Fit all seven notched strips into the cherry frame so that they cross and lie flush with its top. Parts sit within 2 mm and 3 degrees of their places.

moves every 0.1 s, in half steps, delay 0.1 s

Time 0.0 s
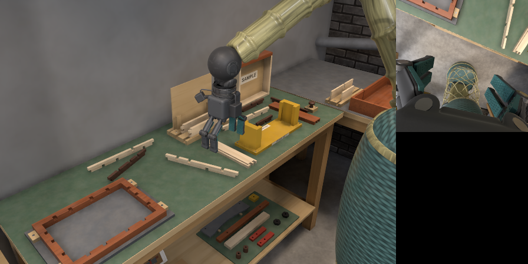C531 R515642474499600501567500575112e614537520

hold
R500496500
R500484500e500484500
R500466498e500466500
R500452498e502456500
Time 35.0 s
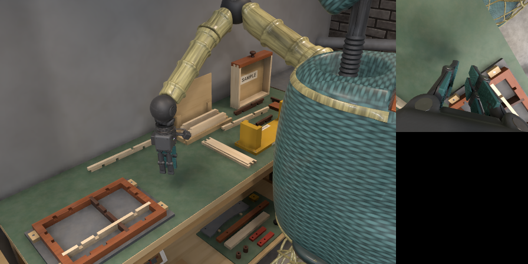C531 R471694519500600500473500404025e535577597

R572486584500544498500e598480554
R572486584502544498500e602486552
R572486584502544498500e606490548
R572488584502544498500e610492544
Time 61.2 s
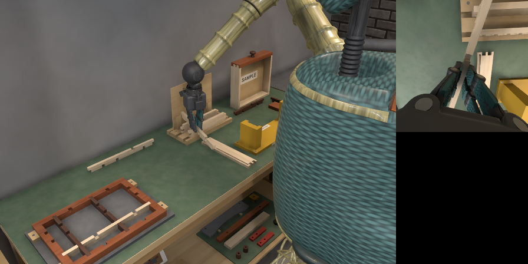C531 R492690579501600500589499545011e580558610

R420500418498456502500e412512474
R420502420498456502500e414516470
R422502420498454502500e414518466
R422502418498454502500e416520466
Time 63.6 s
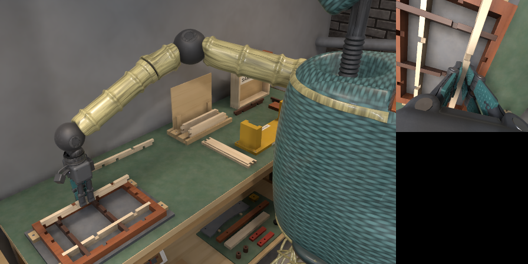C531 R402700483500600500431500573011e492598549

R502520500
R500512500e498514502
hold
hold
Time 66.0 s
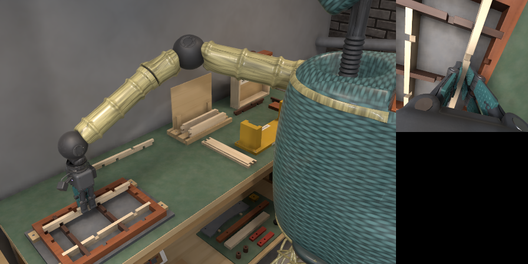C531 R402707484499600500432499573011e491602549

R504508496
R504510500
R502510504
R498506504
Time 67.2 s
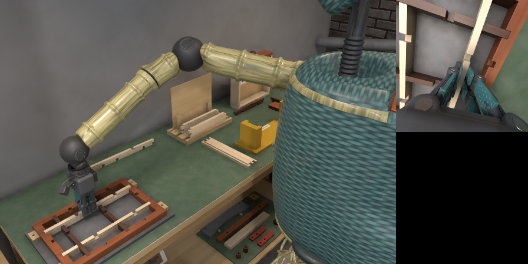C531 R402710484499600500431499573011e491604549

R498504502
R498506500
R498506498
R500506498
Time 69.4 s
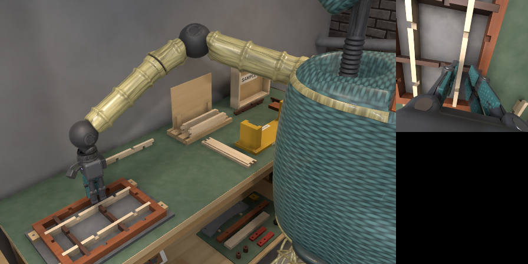C531 R411702494499600499445500583025e498594560

R576494586496542496500e564460580
R578492586498542498500e566464576
R576490586498542498500e568466572
R576492584496542496500e572466570
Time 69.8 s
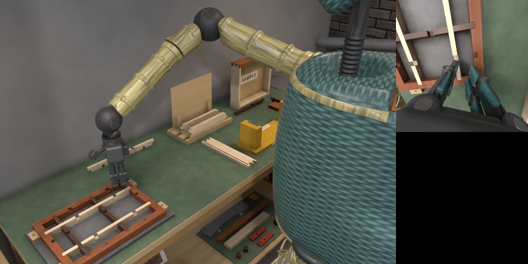C531 R427700512499600497473503596025e511585577

R574492584496542498500e574468566
R576492584498542498500e578472564
R576492584498542498500
R574492584496542498500
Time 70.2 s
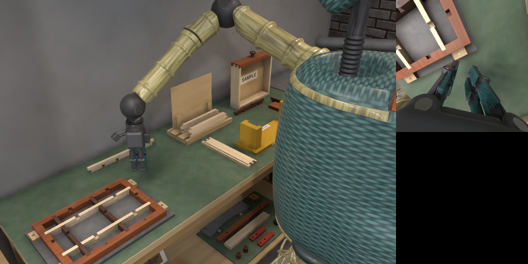C531 R443698530499600495504505600025e528578592

R574490586496542498500e590476556
R574490584498542500500e592480554
R574492584498542500500e594480548
R574492584498540500500e596482544
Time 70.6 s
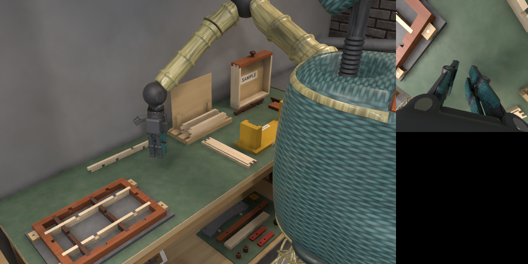C531 R459696548496600492535508593025e547572604

R574490584498540500500e600484542
R574490584498542500500e600486536
R576492584498542500500e602490532
R576492584498542500500e606494530
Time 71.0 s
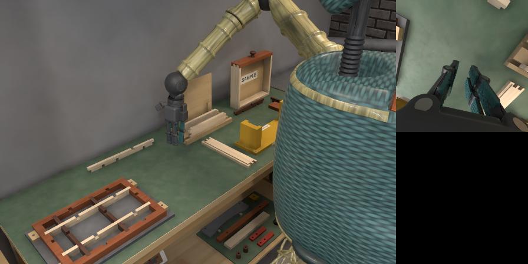C531 R475694567493599492562511578025e569569613

R574490582498540502500e608496526
R574490584500540502500e610500522
R574490584500542500500e608504518
R574492584500542500500e608508514
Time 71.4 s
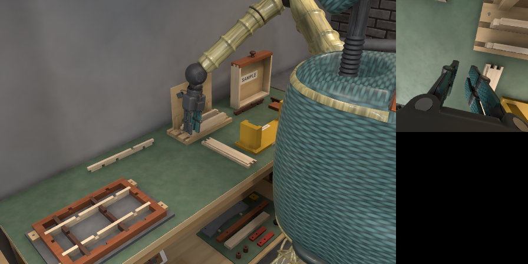C531 R492693585488599492582514555025e593569619

R574496584500542502500e610514510
R574498584500542502500e608518506
R574498586500542502500e606522502
R574498586502542500500e604528500
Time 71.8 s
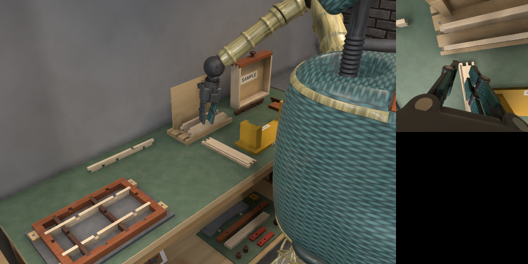C531 R508692603484599495595517527025e618572622

R574498586502542500500
R574498586502542502500e602538492
R574498586502540502500e600544490
R572498582502538502500e592548488
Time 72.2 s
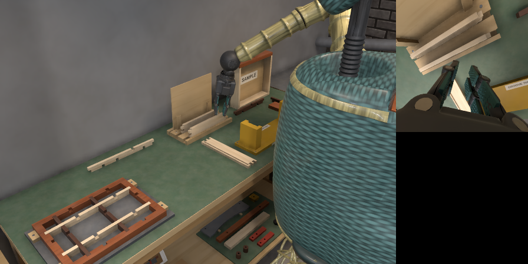C531 R524692621481598500598519496025e641580621

R566498578502538500500e582546486
R566502576502538500500e564534484
R564506578504538500500e534482480
R564506584504538500500e498420476
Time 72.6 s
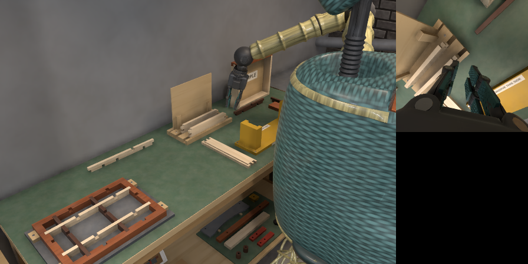C531 R538692638480598505593520468025e660591618

R566506590504540500500e468390474
R560504590504540500500e450390476
R554504586504538500500e436404482
R546508576504532502500e430426488
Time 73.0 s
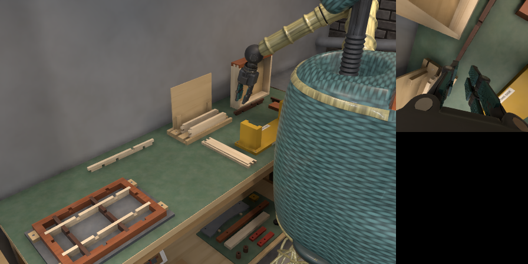C531 R552695657481598512579522443025e656572613

R536516562504526500500e432448494
R524522542504518500500e444474502
R514526524502510500500e468496508
R508530512
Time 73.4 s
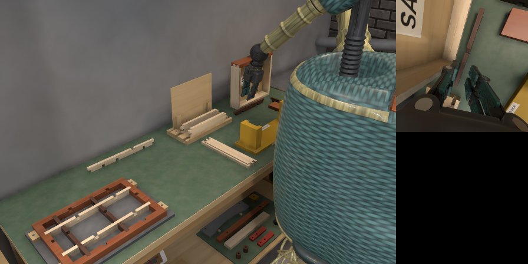C531 R560698671484597517566524429025e642560612

R504526506
R500518500
R498504496
hold
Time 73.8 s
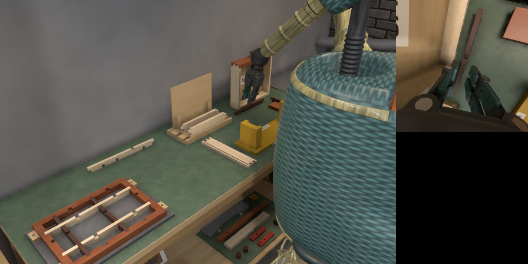C531 R561704673484597517565524428025e639562614

hold
hold
hold
hold
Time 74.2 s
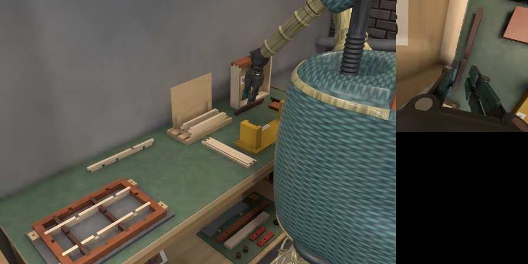C531 R561704673484597518565524428025e638560613

R498500496
hold
hold
hold
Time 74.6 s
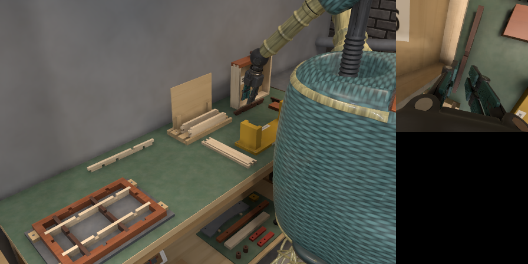C531 R560703672484597518565524428025e638561613

hold
hold
hold
hold
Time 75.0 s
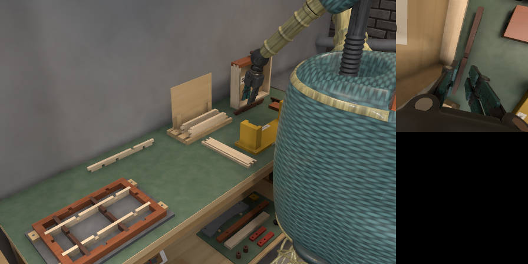C531 R561704673484597518565524428025e639561614

hold
R498508498
R498522500
R496532504e492524514
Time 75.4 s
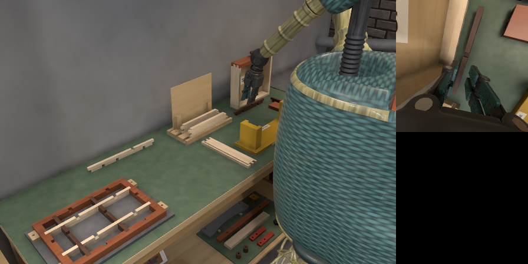C531 R561704672484597518565524428025e638561614

R496534506e492524514
R496532506e488522514
R496528504e486518512
R494522502502500500500e488514510
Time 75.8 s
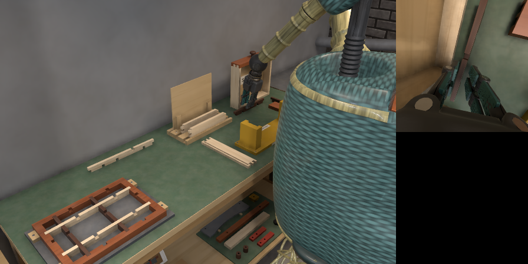C531 R560711673484597518565524428025e635566617

R494514500
R496504498
hold
hold
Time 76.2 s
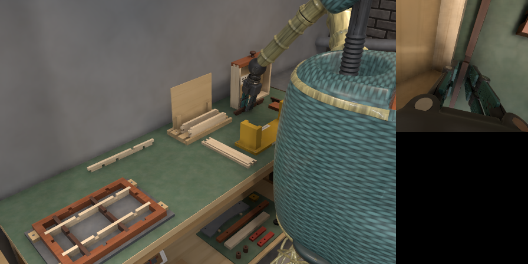C531 R559715674484597518565524428025e633568618

R500498496500500500475
hold
hold
R502502502
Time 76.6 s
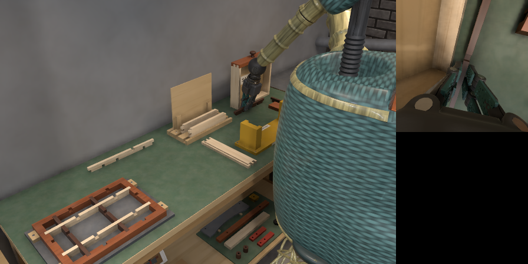C531 R559715674484597518565524428011e633568618

hold
hold
hold
R498480498
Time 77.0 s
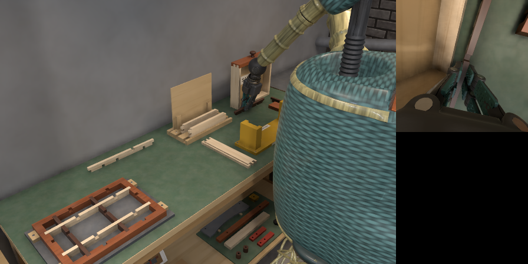C531 R559715674484597518565524428011e633569618

R496458492500498500500
R484438470500494500500e516460476
R472430444500488498500e510452472
R460436422498484496500e496450474
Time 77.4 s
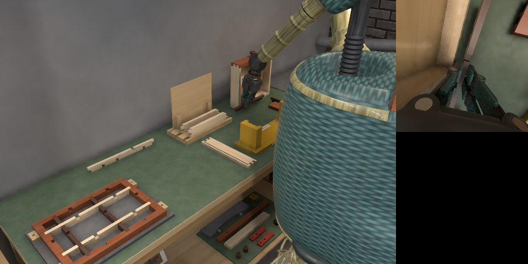C531 R558708672483597518566525429011e636564615

R450452406498480496500e488458478
R446466400498478498500e480468484
R444474400496478498500e476476488
R440478404496478498500e470482494
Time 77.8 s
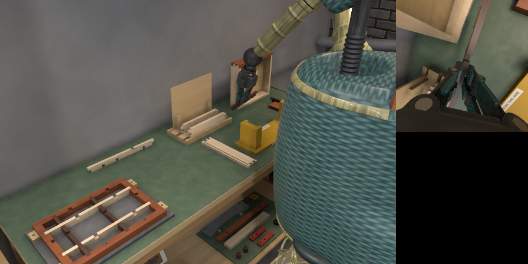C531 R549697654483597515576523439011e631552609

R438484406496478496500e466486496
R440484412496478498500e462484494
R440484412496478498500e460484492
R436480408498476498500e454484492
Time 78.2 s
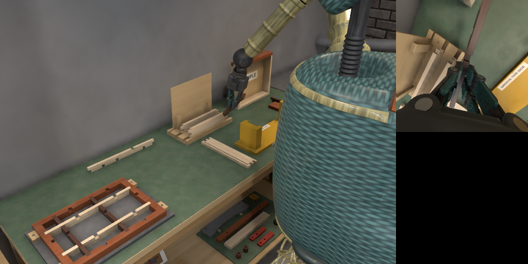C531 R536693633484598510585519452011e622546607

R434480406498476498500e448484490
R434486406498478498500e440486490
R436492406498478496500e434488490
R436498408498476496500e428492490
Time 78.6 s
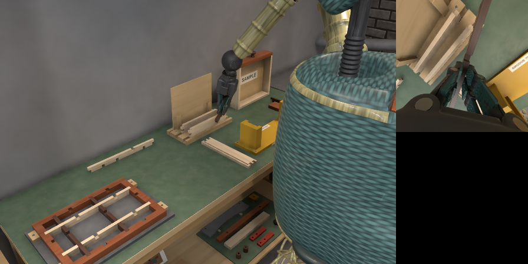C531 R522689613484599507593517467011e610542604

R434498408496476498500e426494488
R434498406498478498500e422494486
R436500406498478498500e420496484
R436502406498476498500e420500480
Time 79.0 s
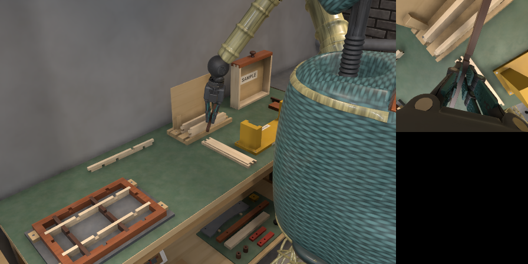C531 R509688594487599503598514483011e593539601

R436502408498476498500e420502478
R436500408498478498500e420504476
R434498406498478496500e420506474
R434500406500478496500e418508470
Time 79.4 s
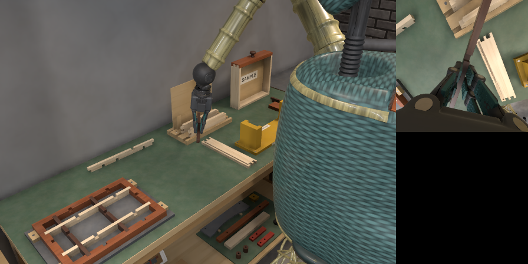C531 R495689574489599501599511500011e575539595

R434502408500478498500e420510468
R436502408498476498500e422512468
R436502408498476498500e422516466
R436502408500478498500e422518464
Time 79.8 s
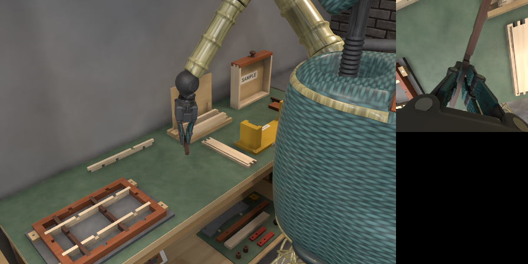C531 R481689554492600499598508517011e557541588

R436504408500478498500e424522460
R436504406500478498500e426524458
R436504408500476498500e428526458
R436502408500476498500e428526456
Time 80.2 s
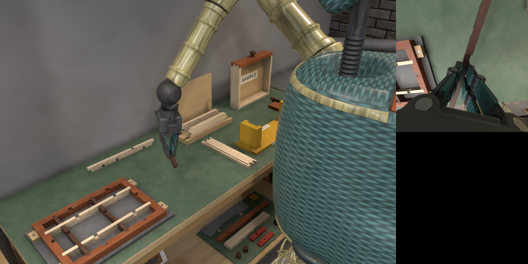C531 R468690534495600499594506534011e540545579

R438502408500478498500e430528454
R438504408500478498500e432530450
R438504408500478498500e436532448
R436504408502478498500e436534444
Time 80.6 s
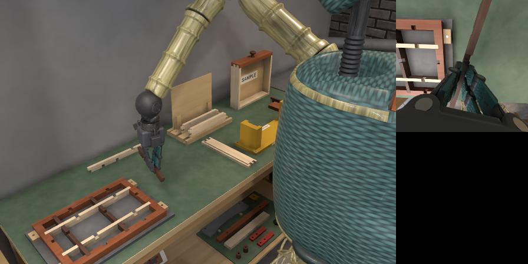C531 R454690514497600499587503549011e524551569

R436504408502478498500e438536442
R440506412502478498500e442538444
R446512422502480500500e448536448
R464528446500486500500
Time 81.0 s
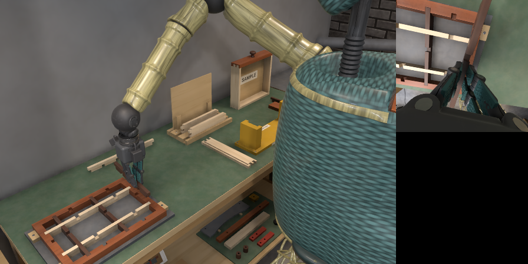C531 R440691494500600500578500563011e511559556

R482544472500492500500
R494544492
R498536498
R500526500
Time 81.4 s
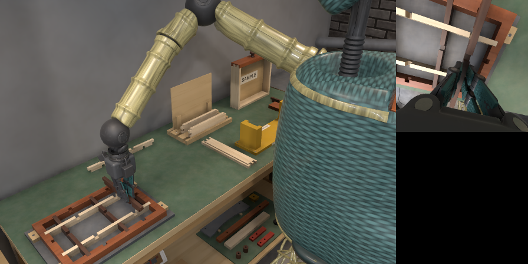C531 R435699486501600501573499568011e503566549

R502520500e494514502
R502512500
hold
hold
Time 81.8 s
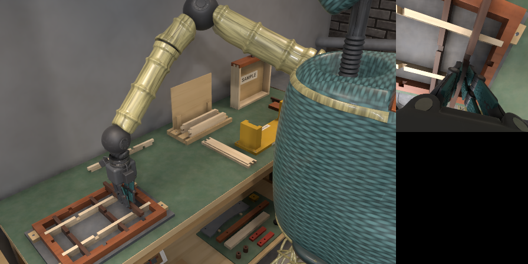C531 R435704486500600500573499568011e501569549

hold
hold
R500500502
R500500504
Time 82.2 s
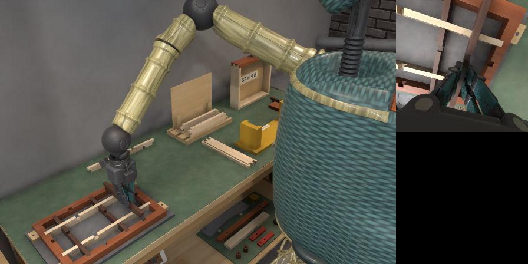C531 R435704486500600501573499568011e501569549

R502500504
hold
R500500500
hold
hold
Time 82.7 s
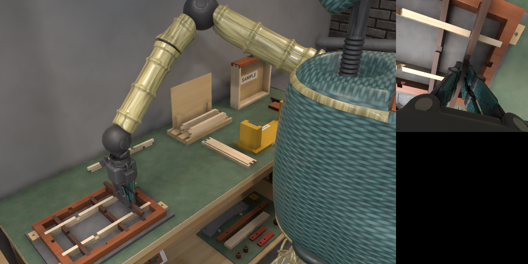C531 R435704487500600501573499568011e502569549

hold
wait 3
R504500496
R506502494498498502500
R504504496
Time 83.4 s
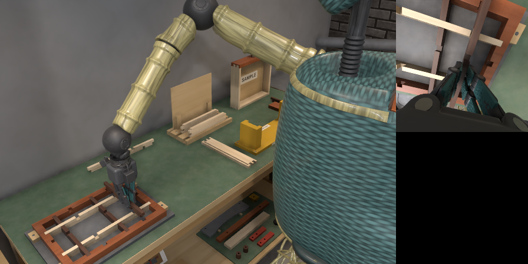C531 R436704486500600500573500569011e502569549

R500506500
R498506498
R498506496
R502504496
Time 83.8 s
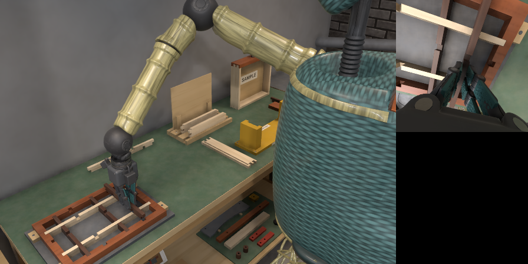C531 R436706486499600500572501569011e501570549

R506504498
R506506502
R504508504
R498512504
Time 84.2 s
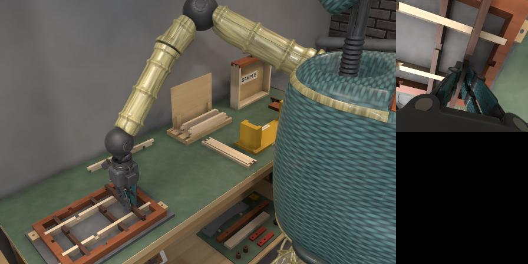C531 R436707486499600499573501569011e501569549

R496512502
R496508498
R496504496
R500502496
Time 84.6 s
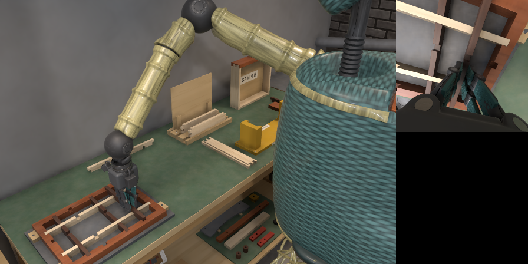C531 R436709486500600500573500569011e500571548

R502502498
R504504502
hold
R500504502
